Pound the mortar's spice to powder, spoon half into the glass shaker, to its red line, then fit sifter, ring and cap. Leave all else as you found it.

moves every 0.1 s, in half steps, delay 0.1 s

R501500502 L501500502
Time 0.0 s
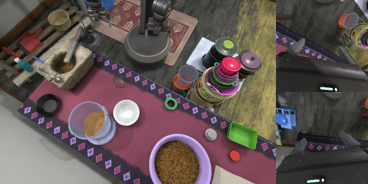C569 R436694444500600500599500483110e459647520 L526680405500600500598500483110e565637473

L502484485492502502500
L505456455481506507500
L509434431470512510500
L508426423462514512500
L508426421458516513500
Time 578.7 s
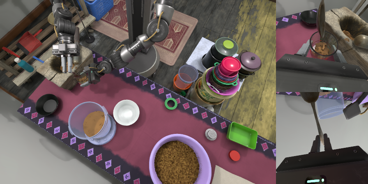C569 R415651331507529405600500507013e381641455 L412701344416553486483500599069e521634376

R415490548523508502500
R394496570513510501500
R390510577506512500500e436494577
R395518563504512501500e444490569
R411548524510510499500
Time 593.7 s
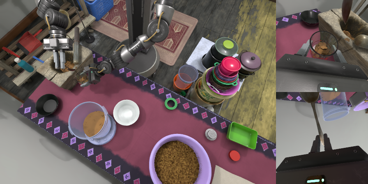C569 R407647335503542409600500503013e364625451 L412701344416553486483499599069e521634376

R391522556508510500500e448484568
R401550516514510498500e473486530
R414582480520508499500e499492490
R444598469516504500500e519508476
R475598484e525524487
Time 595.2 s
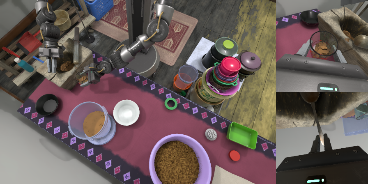C569 R378682347495549413600500494013e361632466 L412701344416553486483500599069e521634376

R501522510508500500500
R500522508515500500500
R500518506518500499500
R500516508520500499500
R500514508520500499500
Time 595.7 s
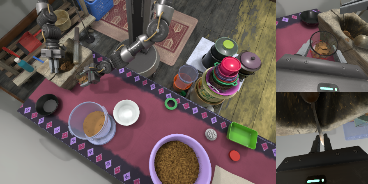C569 R378687349495556417600500495013e361632466 L412701344416553486483500599069e521634376

R502512508522500498500
R502512508522500498500
R504508507520500499500e499480473
R504504507518500499500
R506500507518500499500
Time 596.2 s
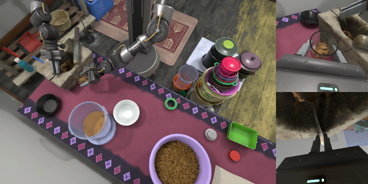C569 R379691351496570428600500494013e361629461 L412701344416553486483500599069e521634376

R503498505518500499500
R505498503520500499500
R504500499522500498500
R503502497525500500500
R503502497523500500500
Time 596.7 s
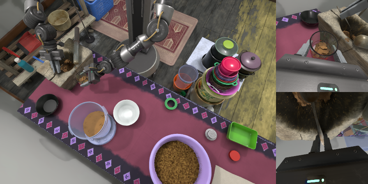C569 R380691352497580441600500494013e362625454 L412701344416553486483500599069e521634376

R504500499522500498500
R502484501514500498500
R502460501
R501440502498500501500
R501424498494500502500
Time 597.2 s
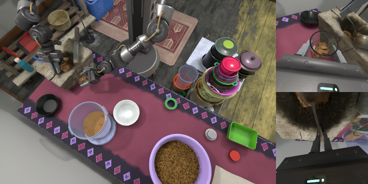C569 R380688352498588453600500495013e365620445 L412701344416553486483500599069e521634376

R500418492
R503416487e487460481
R515420471499498498500
R538432455
R562456436502494499500
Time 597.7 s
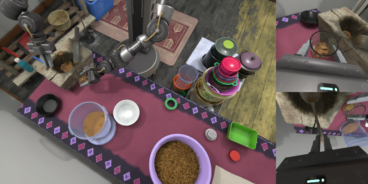C569 R381669349497587450600500495013e362612442 L412701344416553486483500599069e521634376

R577478424501492502500
R585494417501492502500
R585500417500492500500
R583496416498492501500
R583496416496492501500
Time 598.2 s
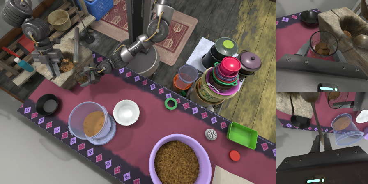C569 R399663331501587451600500501013e379605424 L412701344416553486483500599069e521634376

R574494420494494500500
R563492425492494500500
R550492433492494500500
R535494453
hold
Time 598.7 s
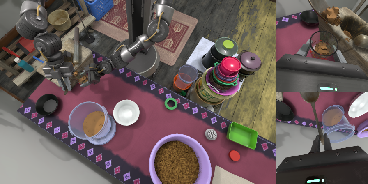C569 R416662311504585447600500507013e404595410 L412701344416553486483500599069e521634376

R503500495
R498500501498500501500
R498500501
hold
hold
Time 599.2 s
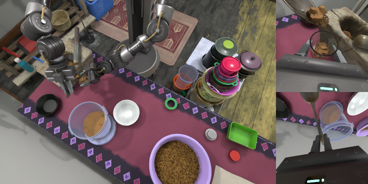C569 R418661309504584446600500507013e411592408 L412701344416553486483500599069e521634376

hold
hold
hold
R497498503491500498500
R496502509483500498500
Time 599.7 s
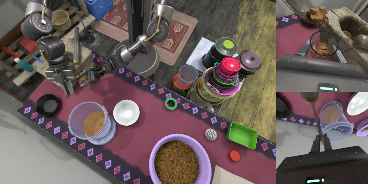C569 R418662309504584446600500507013e411591408 L412701344416553486483500599069e521634376

R496508518479500497500
R497504519477500498500
R498498523470500498500
R502494531464500497500
R502490537460498496500
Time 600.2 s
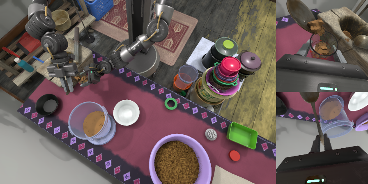C569 R417662312504573432600500507013e391607419 L412701344416553486483500599069e521634376

R498484540458498497500
R495482543458500497500
R497482544458500497500
R499484544456500497500
R497484544458500497500
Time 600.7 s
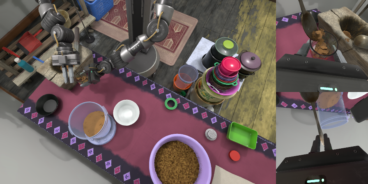C569 R417659322506546412600500507013e375621437 L412701344416553486483500599069e521634376

R496480540468500498500
R496470530484500500500
R498456515501500502500
R493450506515500502500
R468460511527502501500e457446493
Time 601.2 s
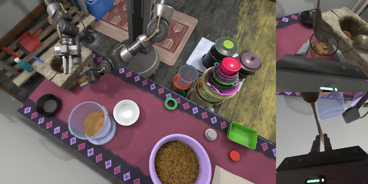C569 R416653331507527404600500507013e370627447 L412701344416553486483500599069e521634376

R435478530529506500500e445448511
R403490555521510501500e433462545
R392500575511512501500e430480572
R390508575504512501500e437486583
R398522558504510501500e451490573
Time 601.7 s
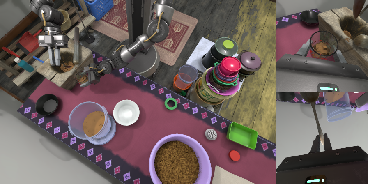C569 R400647340501544410600500501013e356617454 L412701344416553486483500599069e521634376

R411554516506508500500e481500536
R429584482508508500500e507514502
R459602480e525530491
R486604495
R502590506
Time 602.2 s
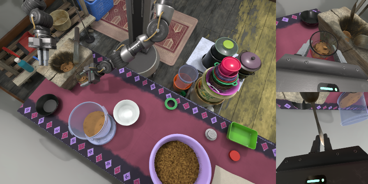C569 R380662344495548413600500494013e352618462 L412701344416553486483500599069e521634376

R502570506500500500500
R502552506
R502540508498500501500
R503532512496500501500
R502524514496500501500
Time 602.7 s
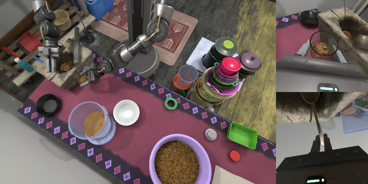C569 R380679345495548412600500494013e358626463 L412701344416553486483500599069e521634376

R500520516
R502520514500500500500
R501524510506500498500
R502524508512500499500
R500522506516500500500e494486487
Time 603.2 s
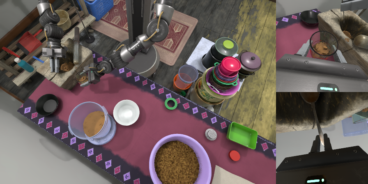C569 R380685348495548412600500495013e359629465 L412701344416553486483500599069e521634376

R502518508518500499500
R500516506520500499500
R500514506522500498500
R500510506520500499500
R501506510518500499500
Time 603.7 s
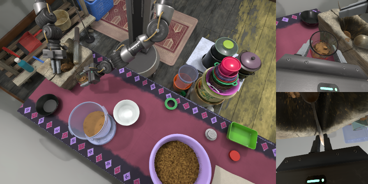C569 R380689350496561421600500495013e359626461 L412701344416553486483500599069e521634376

R503504512516500500500
R503500510516500500500
R502500506516500500500
R501500504518500499500
R502500501520500499500
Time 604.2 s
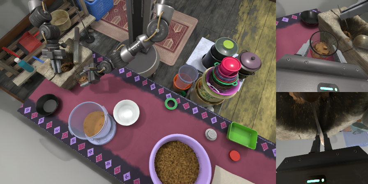C569 R381690352496572430600500495013e358623458 L412701344416553486483500599069e521634376

R502498499522500498500
R501502498524500498500
R501502498525500500500
R501502498525500500500
R502496499522500498500
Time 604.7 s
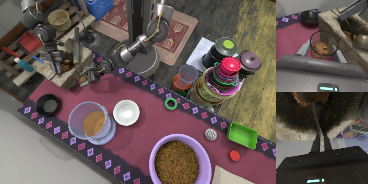C569 R381691352497583445600500495013e361619449 L412701344416553486483500599069e521634376

R500474500512500499500
R500450500502500499500e486472493
R499430498496500501500e476470502
R501422496494500500500e477466500
R502416491
